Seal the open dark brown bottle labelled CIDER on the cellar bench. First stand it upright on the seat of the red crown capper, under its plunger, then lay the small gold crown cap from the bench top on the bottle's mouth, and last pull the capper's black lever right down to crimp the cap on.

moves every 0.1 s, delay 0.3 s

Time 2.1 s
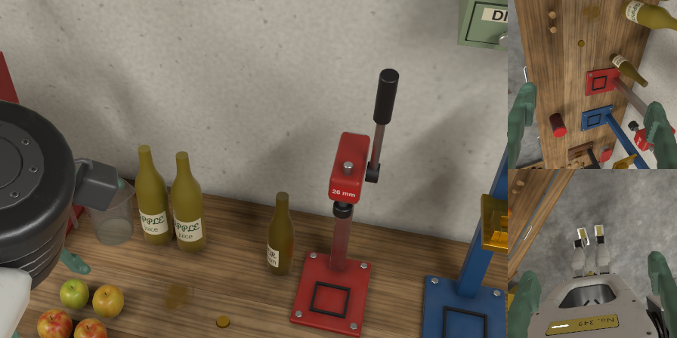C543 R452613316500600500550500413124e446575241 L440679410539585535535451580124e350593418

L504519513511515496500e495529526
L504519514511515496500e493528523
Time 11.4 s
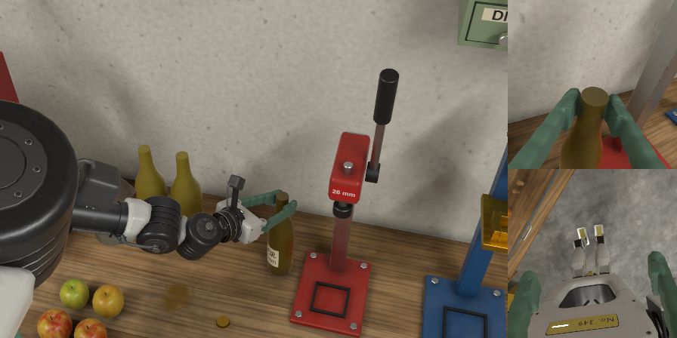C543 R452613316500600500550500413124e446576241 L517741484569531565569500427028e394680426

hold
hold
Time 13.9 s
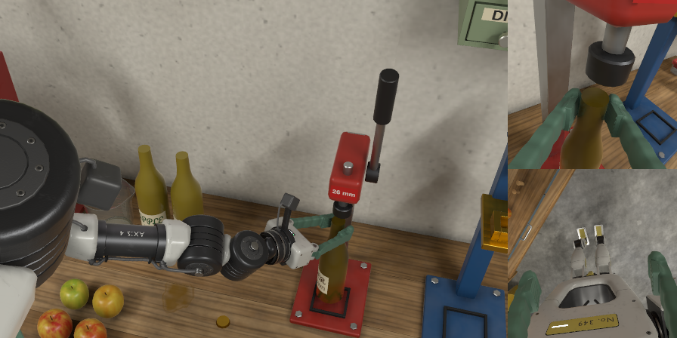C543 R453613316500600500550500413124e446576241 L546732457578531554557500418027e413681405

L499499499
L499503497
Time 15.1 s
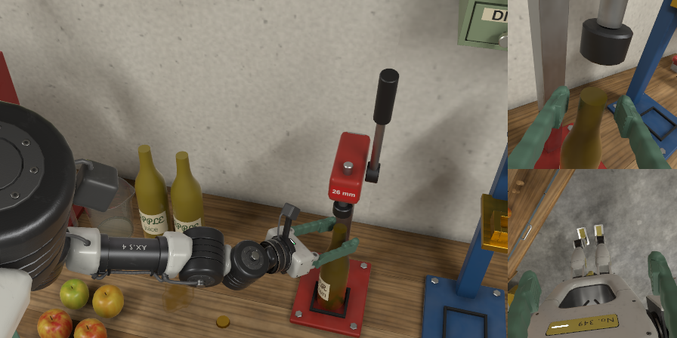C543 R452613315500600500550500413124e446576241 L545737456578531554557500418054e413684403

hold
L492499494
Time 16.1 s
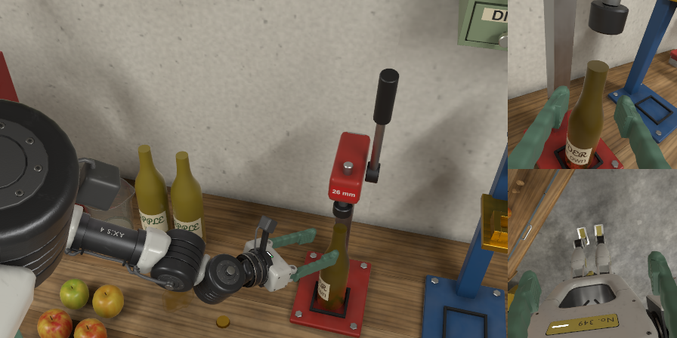C543 R452613316500600500550500413124e446576241 L531738447579531554556500417054e399677423

L461534499498513505500e465503523
L461533499498513505500e462511522
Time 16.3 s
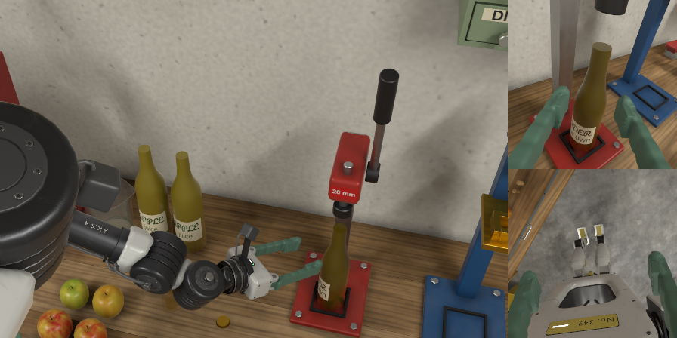C543 R452613315500600500550500413124e446576241 L522743444581533549551501414054e393675428

L461534499498513505500e459516520
L462533499498513505500e462515517
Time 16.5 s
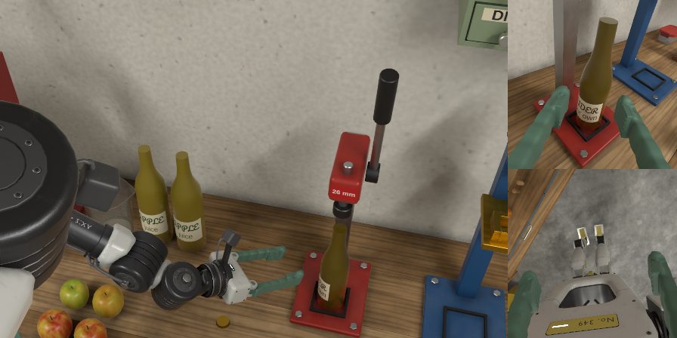C543 R452613316500600500550500413124e446576241 L514750443583537541544502410054e386675433

L462533499498513505500e463515514
L462533498498513505500e466512511
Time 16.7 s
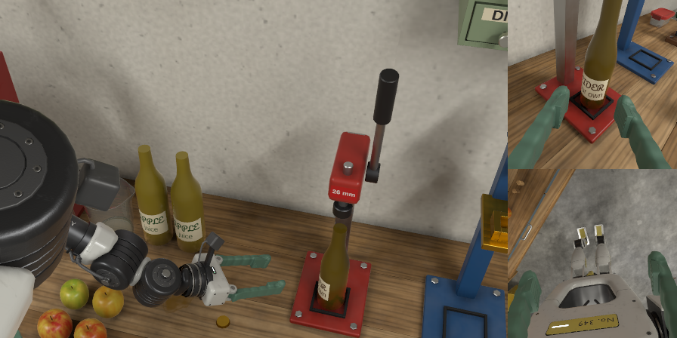C543 R452613316500600500550500413124e446576241 L507755443585540535537502407054e382676436

L462533499498513505500e471509508
L464531499498513505500e472511506
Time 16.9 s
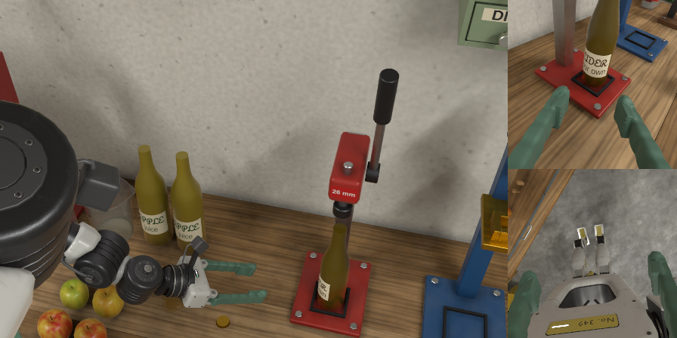C543 R452613316500600500549500413124e446576241 L497764443586545524526502403054e370682441

L470526499498510504500
L478518500499507503500
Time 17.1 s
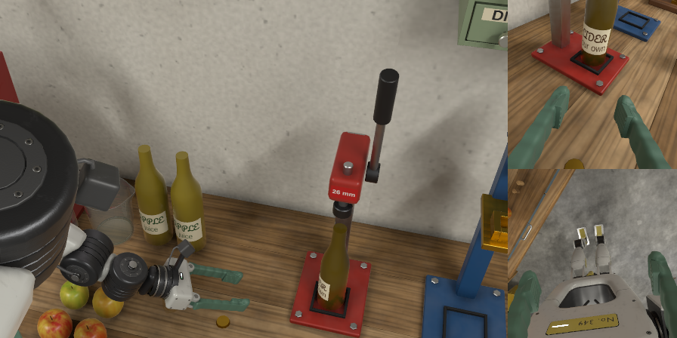C543 R452613316500600500550500413124e446576241 L489771443586548515516502401054e363684443

L490508500
L497503500
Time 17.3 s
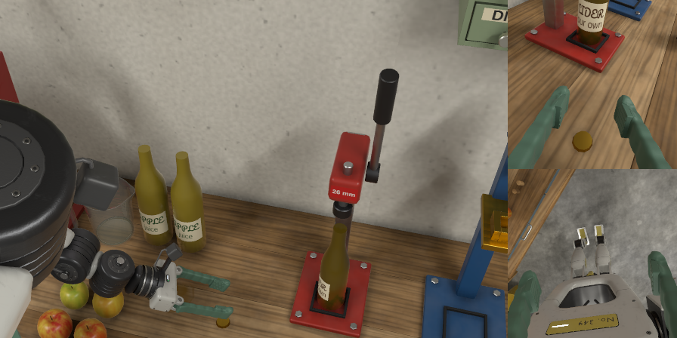C543 R452613316500600500550500413124e446576241 L481778443585552507508501400054e358686444

hold
hold
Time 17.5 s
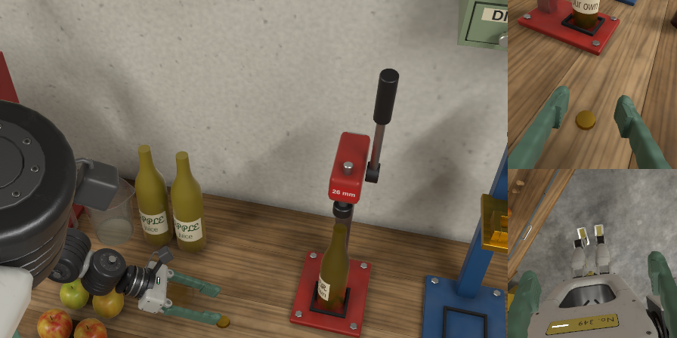C543 R452613316500600500550500413124e446576241 L477781443585553503503500400054e357686444

hold
hold
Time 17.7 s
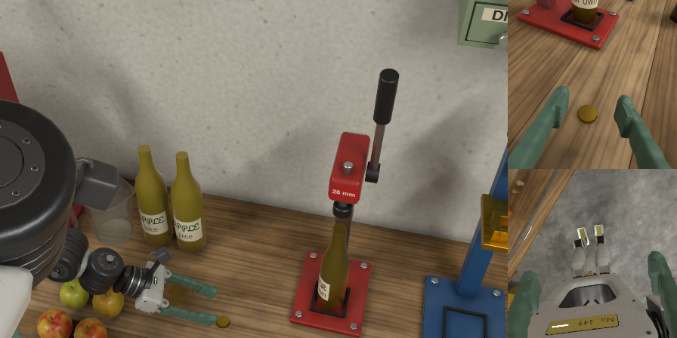C543 R452613316500600500550500413124e446576241 L477781443585553503503500400054e357686444

hold
L501501500
hold
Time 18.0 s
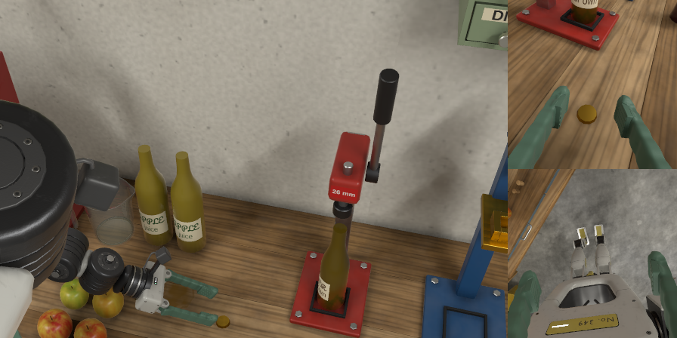C543 R452613316500600500550500413124e446576241 L477781443585553503503500400054e357686444

hold
hold
L505507501
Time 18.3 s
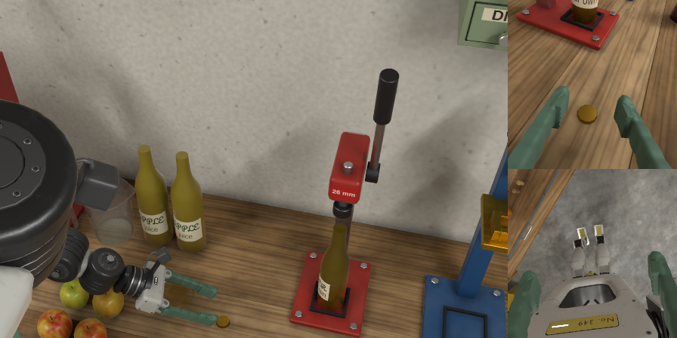C543 R452613316500600500550500413124e446576241 L477782443585553503503500400054e357687444

L510515501
L512519501
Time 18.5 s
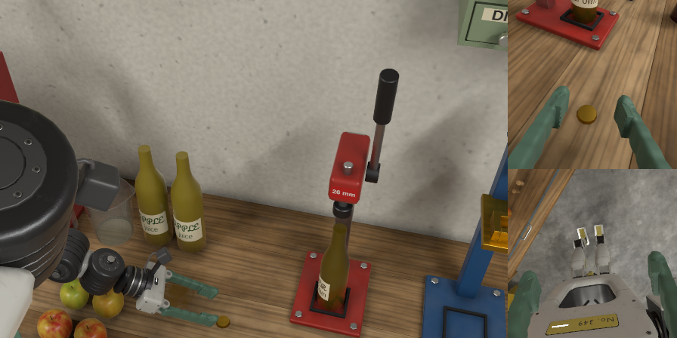C543 R452613316500600500550500413124e446576241 L477782443585553503503500400054e357687444

L511517501500500500495
L507514501
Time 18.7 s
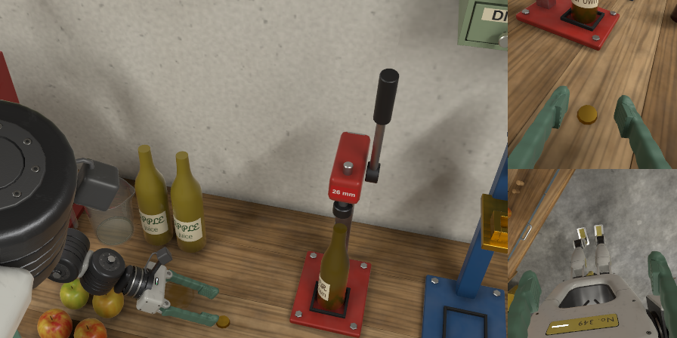C543 R452613315500600500550500413124e446576241 L478784443585553503503500400054e360689442

L503512500500500500492
L502510500
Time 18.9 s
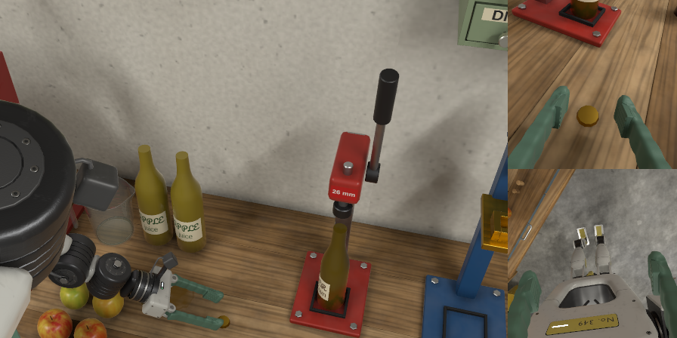C543 R452613316500600500550500413124e446576241 L481788443585553503503500400054e363692440

L501509500
L501506500
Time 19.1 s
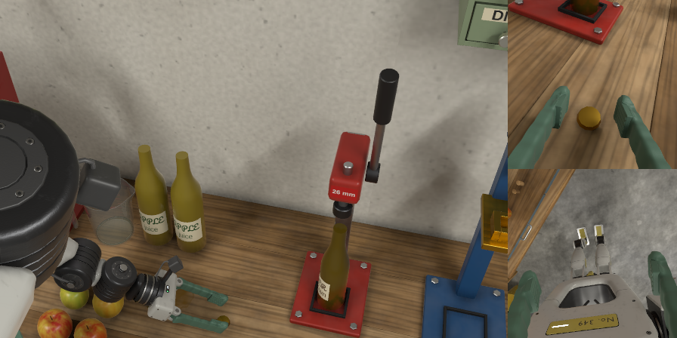C543 R453613316500600500550500413124e446576241 L482791443585553502503500400046e364695439

hold
L501500500500500500460
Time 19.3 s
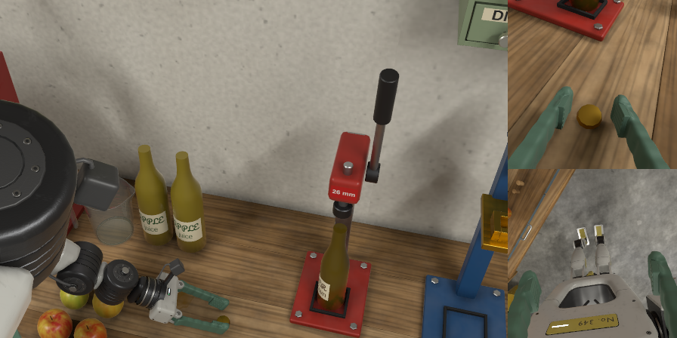C543 R452613316500600500550500413124e446576241 L483793443585553502503500400046e365696438

L500500500500500500460
L500500500500500500461
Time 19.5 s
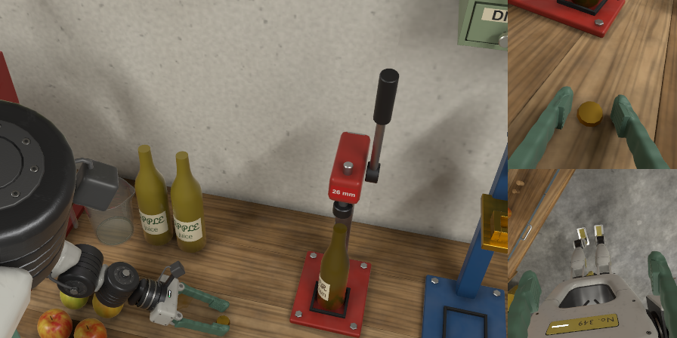C543 R452613316500600500550500413124e446576241 L483794443585553502503500400046e365697438

hold
hold
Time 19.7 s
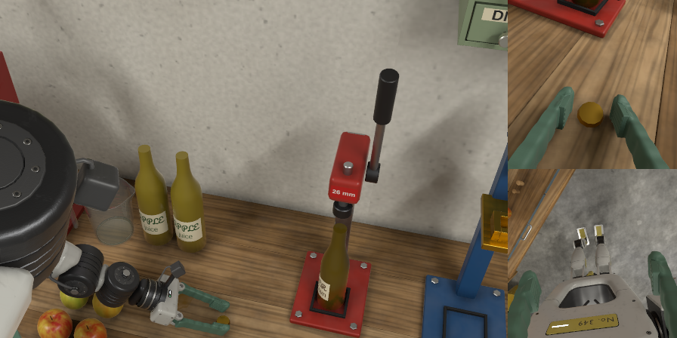C543 R452613316500600500550500413124e446576241 L483794443585553502503500400032e365697438

hold
hold
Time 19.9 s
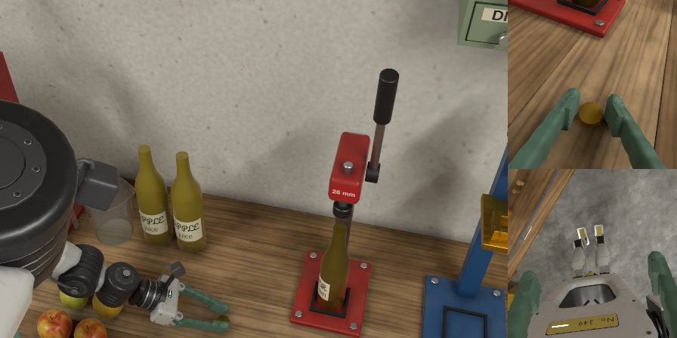C543 R452613316500600500550500413124e446576241 L483794443585553502503500400030e365697438

hold
L501486500
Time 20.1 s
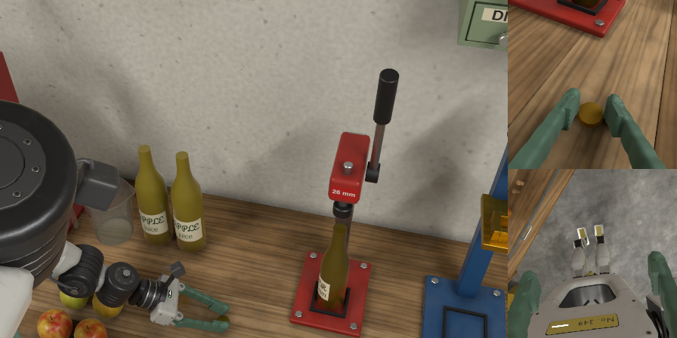C543 R452613316500600500550500413124e446576241 L483794443585553502503500400029e365697438

L502471500
L506461501500499500500
L511458500500497500500e498472509
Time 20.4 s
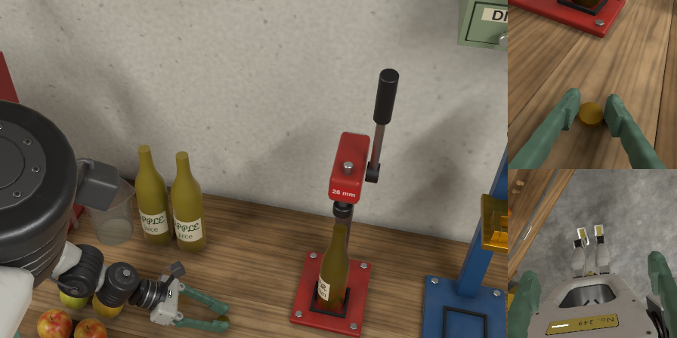C543 R452613316500600500550500413124e446576241 L483794443584553502503500400029e364695439

L519455499500493500500e505472505
L527455500500489500500e512476502
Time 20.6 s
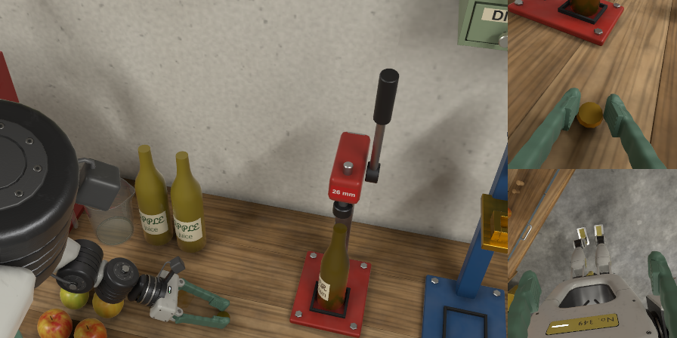C543 R452613316500600500550500413124e446576241 L484786443585553503503500400029e363690441

L532456500500488500500e518479498
L532459500500488501500
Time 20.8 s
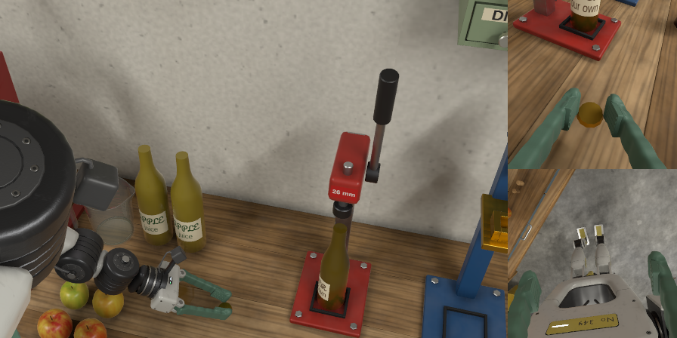C543 R452613316500600500550500413124e446576241 L486776443585553506507500400029e363684442

L534455501500487500500
L533458499500487501500
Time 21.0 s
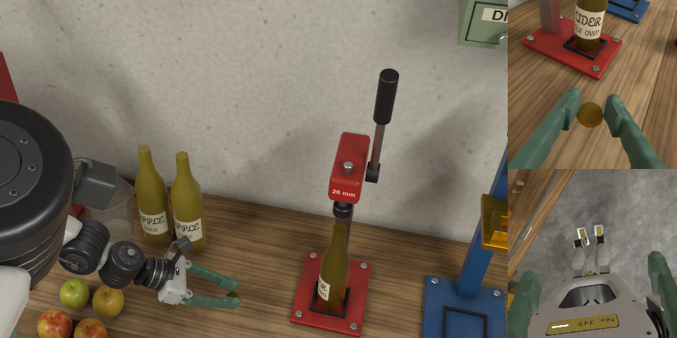C543 R452613316500600500550500413124e446576242 L493767443584553513515500401029e367680442

L533457499500487500500
L534456501500487500500
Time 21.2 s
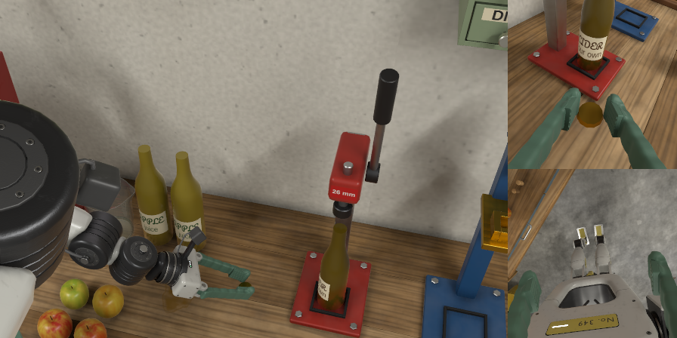C543 R452613316500600500550500413124e446576241 L500757443582553520524500403029e372675441

L534458501500487500500
L534460502500487500500
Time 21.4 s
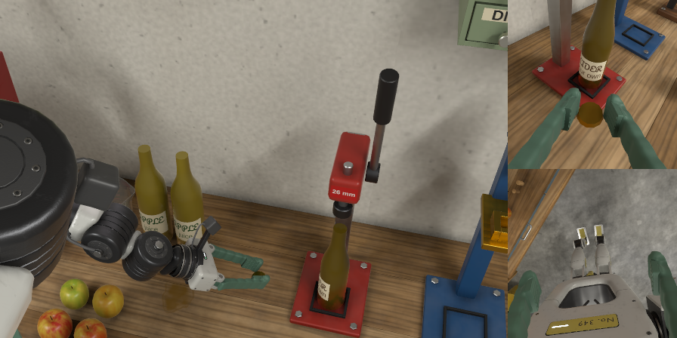C543 R452613316500600500550500413124e446576241 L507748443580553528533500406029e379672438

L535467506500489501500
L534475511501493501500
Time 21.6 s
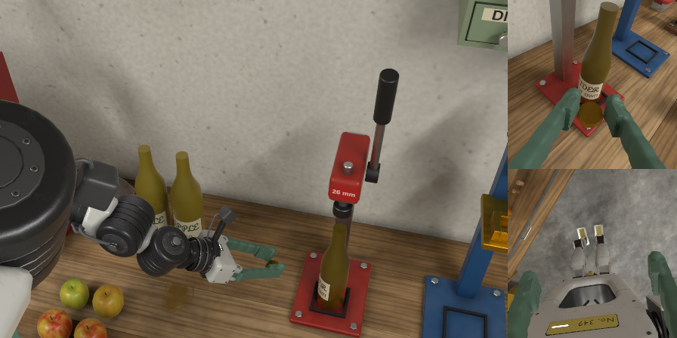C543 R452613316500600500550500413124e446576241 L514739443577553535542500409029e386669434

L529485513501497500500
L523492513
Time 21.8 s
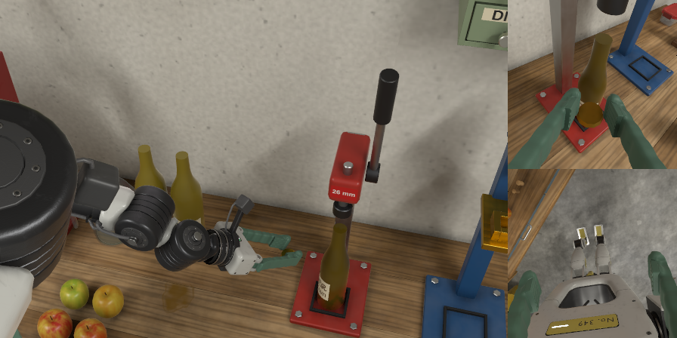C543 R452613316500600500550500413124e446576241 L522730444574553542550499413029e395667428

L513497508500500499500
L504499503
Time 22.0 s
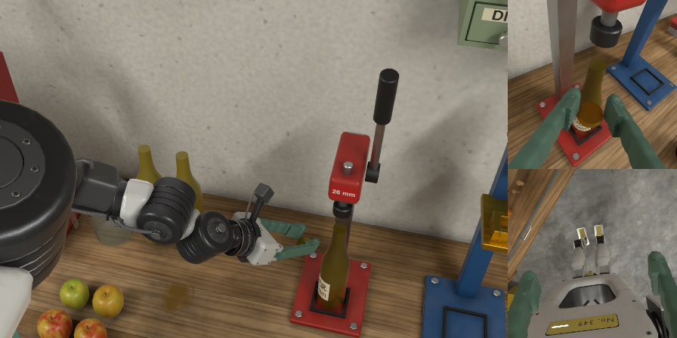C543 R452613315500600500550500413124e446576241 L529726446571554545553500415029e401666422

hold
hold
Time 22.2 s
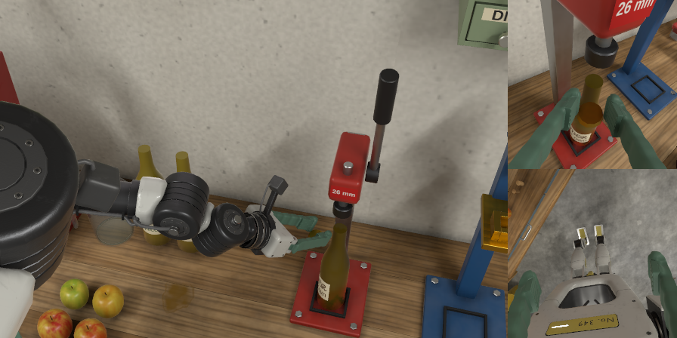C543 R453613315500600500549500413124e446576241 L533725449571553545554500416029e404666420

L509502505
L518505511
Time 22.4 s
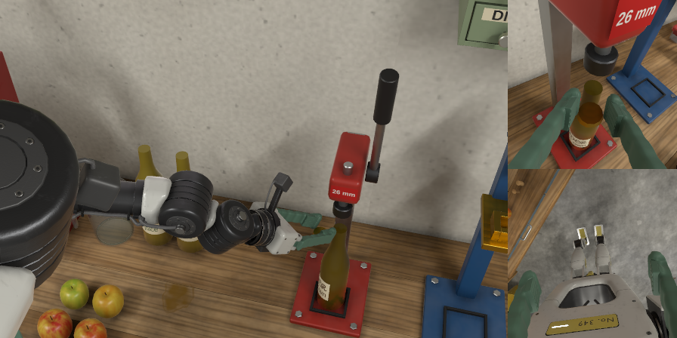C543 R452613316500600500550500413124e446576241 L534725449571553546554500416029e404666420

L522505512
L521504511
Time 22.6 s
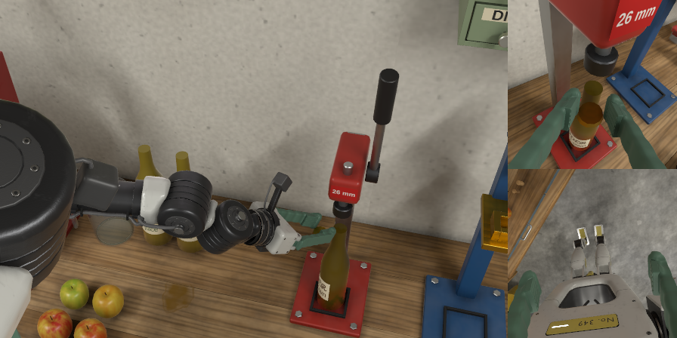C543 R452613315500600500549500413124e446576241 L534724449572553546554500416029e405667418

L515504508
L508505505501499500521
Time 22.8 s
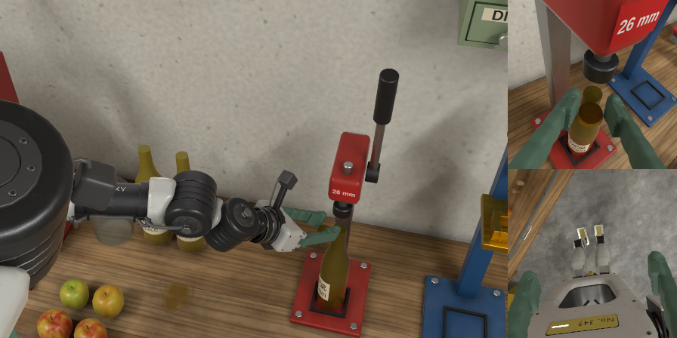C543 R452613316500600500550500413124e446576241 L538726452571553545554500416029e410668412

L503504503
L501502501500500500500
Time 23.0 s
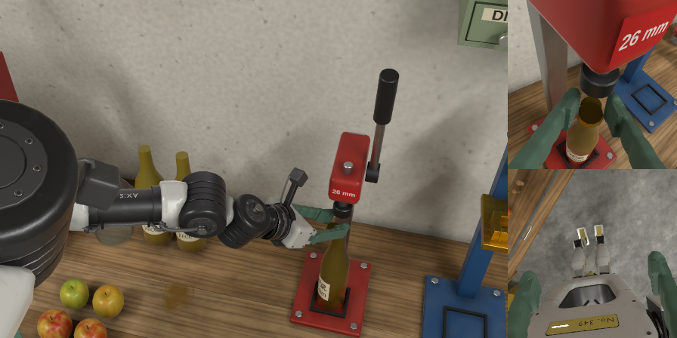C543 R453613316500600500550500413124e446576241 L543727454571553545554500416029e414670406

hold
hold
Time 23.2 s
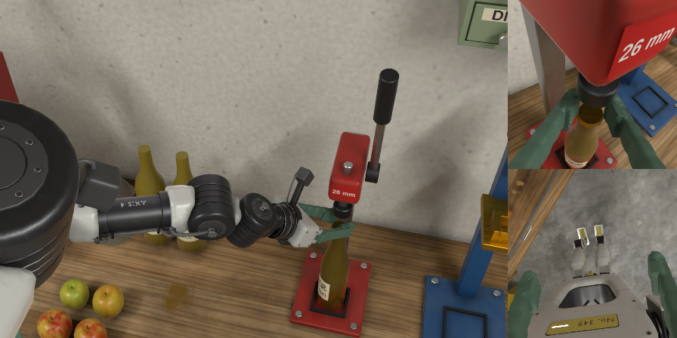C543 R452613315500600500550500413124e446576241 L544728455571553546554500416029e416671402

hold
hold
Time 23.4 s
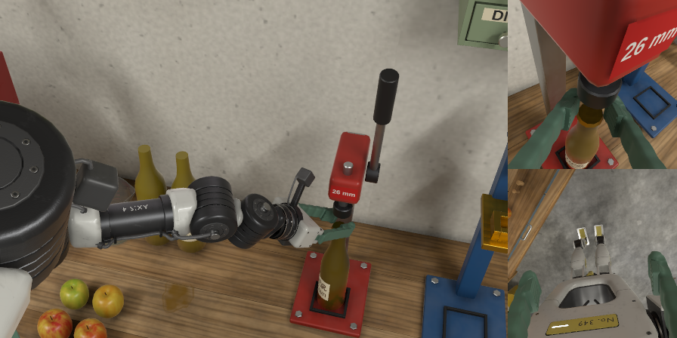C543 R452613315500600500550500413124e446576241 L544728455571553546554500416029e416671402

hold
hold
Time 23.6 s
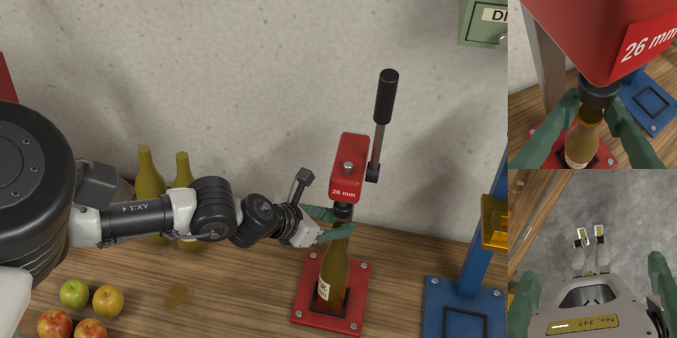C543 R452613316500600500550500413124e446576241 L544728455571553546554500416030e416671402

L500500500
hold
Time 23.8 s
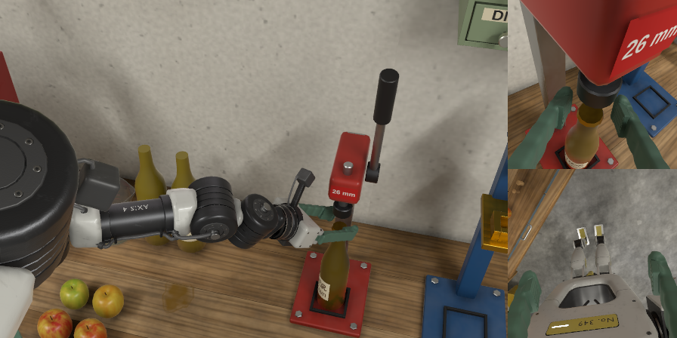C543 R452613316500600500550500413124e446576241 L544728455571553546554500416050e416672402

hold
hold
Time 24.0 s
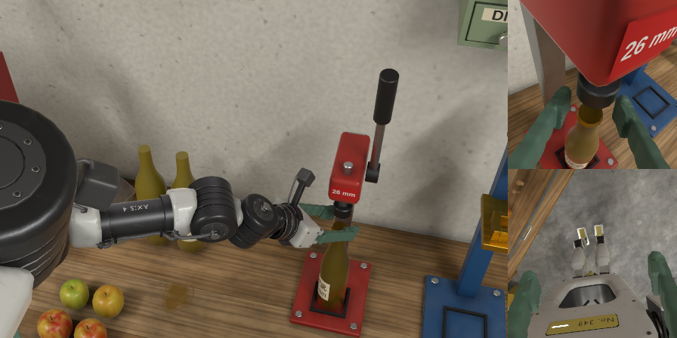C543 R452613316500600500550500413124e446576241 L544728455571553546554500416050e416672402

L494500496
L487499492
L482498491
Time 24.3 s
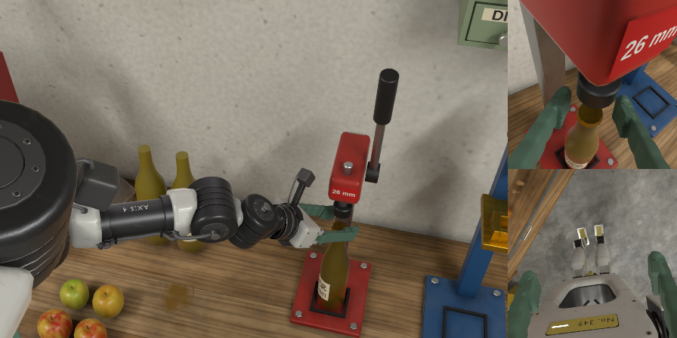C543 R452613316500600500550500413124e446576241 L544728455571553546554500416050e416672402

L479499487e478489530
L475498483
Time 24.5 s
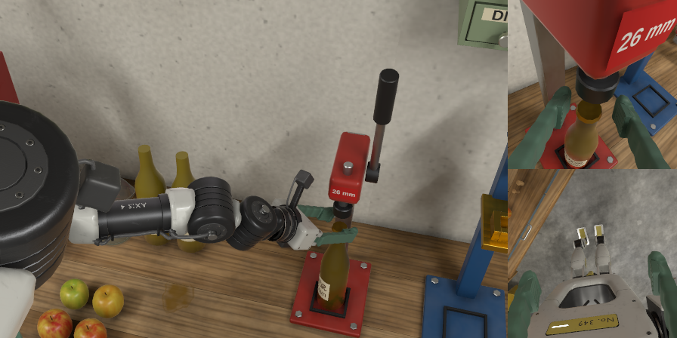C543 R453613315500600500549500413124e446576241 L542728454571553546554500416050e412670408

L474492482501500499500
L480477483503501497500
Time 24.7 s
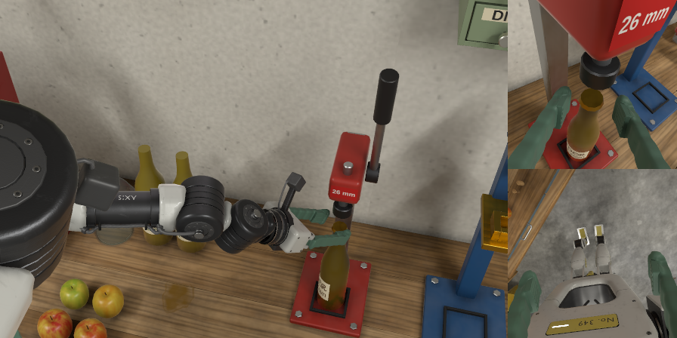C543 R452613316500600500549500413124e446576241 L537727451571553546554500416050e408668415

L488463487506501495504
L498453492508501493500
